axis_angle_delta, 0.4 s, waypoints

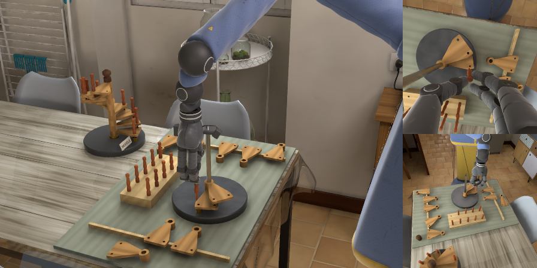R 680 68 914, 0 0 -100, -34 94 0, 2, tips 0 -14 176, 15 13 179, -15 9 177. Base. Camera -166 1087 1735, 55 -69 -46, -79 -61 -3

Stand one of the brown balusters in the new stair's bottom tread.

position: 0.0 0.0 -0.2; rotation: 0.47 0.82 -0.33 0.2; gripper: 0.0; thumb: 0.0 0.3 -0.1; index: 0.0 -0.5 -0.2; middle: 0.0 0.0 0.0
base: 0.0 0.0 0.0
